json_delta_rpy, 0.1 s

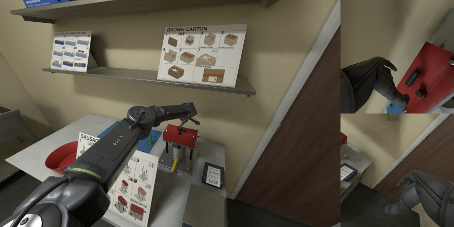R 493 -273 495, 0 1 -100, 100 0 0, 38, tips 13 5 105, 13 74 105, 6 36 62, -9 34 55, -18 33 50. L 725 295 299, -8 40 -91, -99 -16 2, 46, tips 12 0 102, 13 -79 104, 5 -37 62, -9 -33 55, -18 -33 50. Base. Head 30 31. Camera 134 43 774, 74 43 -52, 50 -87 0

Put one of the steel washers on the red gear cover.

{"right": {"position": {"x": -0.2, "y": 0.4, "z": 0.1}}, "left": {"position": {"x": -13.6, "y": 0.7, "z": 1.8}, "rotation": {"roll": -2.4, "pitch": -0.1, "yaw": -2.2}, "grip": 0.37, "thumb": {"thumb_x": 0.6, "thumb_y": -3.4, "thumb_z": -1.6}, "index": {"index_x": 0.5, "index_y": 3.0, "index_z": -1.3}}}
